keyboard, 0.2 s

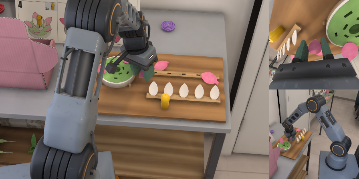R 24 1002 893, 19 98 -6, -75 18 64, 36. Camera 1069, 0 77 64, 100 0 0

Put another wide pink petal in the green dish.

> a4 r9 w3 k7 q17 l3 x9
